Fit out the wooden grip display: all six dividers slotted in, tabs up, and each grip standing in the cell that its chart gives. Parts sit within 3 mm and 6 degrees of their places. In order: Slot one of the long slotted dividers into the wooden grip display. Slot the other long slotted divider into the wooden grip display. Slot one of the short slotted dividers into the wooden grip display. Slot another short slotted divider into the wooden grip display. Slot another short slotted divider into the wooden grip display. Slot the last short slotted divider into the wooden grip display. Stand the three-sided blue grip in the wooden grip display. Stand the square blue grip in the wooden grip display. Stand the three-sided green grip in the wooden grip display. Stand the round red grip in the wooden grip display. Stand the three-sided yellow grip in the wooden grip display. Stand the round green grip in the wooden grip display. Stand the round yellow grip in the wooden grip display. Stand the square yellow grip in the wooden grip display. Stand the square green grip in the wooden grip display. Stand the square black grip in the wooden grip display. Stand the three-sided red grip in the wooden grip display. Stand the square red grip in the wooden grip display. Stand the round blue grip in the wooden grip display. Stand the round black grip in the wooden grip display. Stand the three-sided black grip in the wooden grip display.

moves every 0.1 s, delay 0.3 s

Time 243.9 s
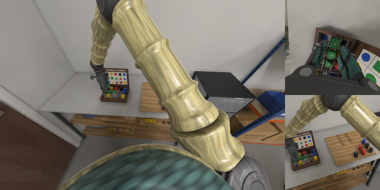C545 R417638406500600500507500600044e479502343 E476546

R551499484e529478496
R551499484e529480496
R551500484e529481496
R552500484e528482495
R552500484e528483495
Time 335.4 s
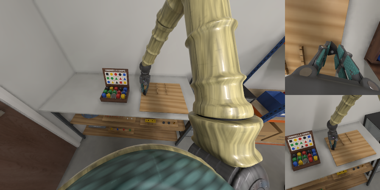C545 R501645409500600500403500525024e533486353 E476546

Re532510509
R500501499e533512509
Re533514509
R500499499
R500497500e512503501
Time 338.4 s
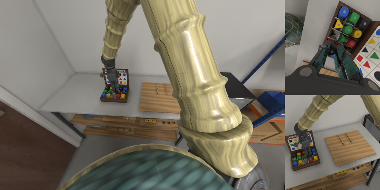C545 R439627397500600499496501600024e497482336 E476546

R494507499e499505505
R499506500e498503503
R500504499
R500502499
hold
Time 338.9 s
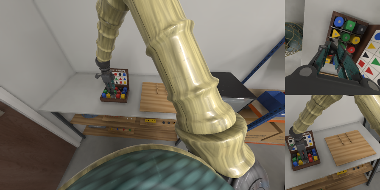C545 R432630395500600500507500600024e490485335 E476546

hold
R500500500
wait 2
R500503500
R500507500
R500514500
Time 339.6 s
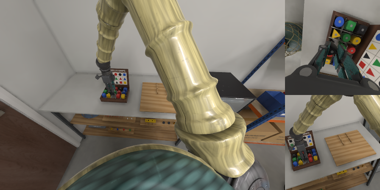C545 R432631395500600500507500600024e490486336 E476546

R500520500
R500523500
R500521500
R500517499
R500512500
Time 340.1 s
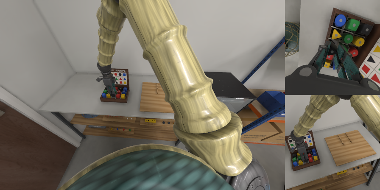C545 R432638395500600500507500600024e487489338 E476546

R500509500
R500507500
hold
hold
R500502500500500500510
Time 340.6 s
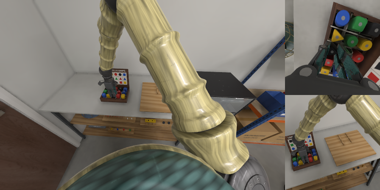C545 R432646396500600500507500600024e484494340 E476546

R500502500500500500506
hold
hold
hold
hold
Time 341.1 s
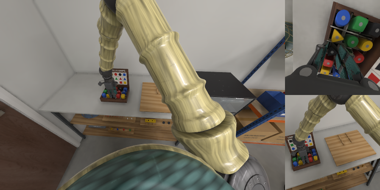C545 R432646396500600500507500600031e484495341 E476546

R500499499
R500496499
R500490500e507495500
R500483500
R501475501
R500469501499500500540
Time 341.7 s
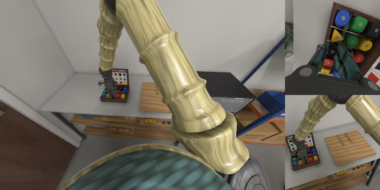C545 R432645395500600500507500600030e484494340 E476546

R500464504500500500540
R502464506500500500540
R503465509500500500540e515486494
R502469510500500500540
R502476509500500500528
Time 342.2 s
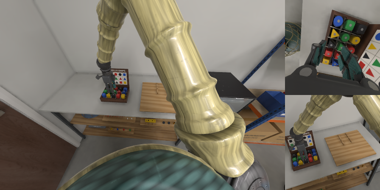C545 R432630397500600500507500600060e489487336 E476546

R502483507
R501490504
R500495502
hold
hold
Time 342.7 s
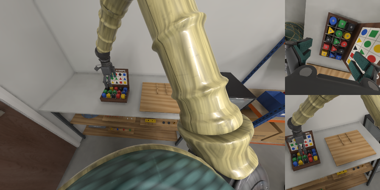C545 R433616401500600500507500600112e495481333 E476546

hold
R500500500
hold
hold
hold
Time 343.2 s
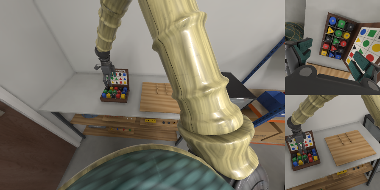C545 R433616401500600500507500600112e495481333 E476546

hold
hold
hold
hold
hold
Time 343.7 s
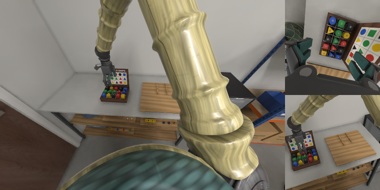C545 R433616402500600500507500600112e495481333 E476546

done
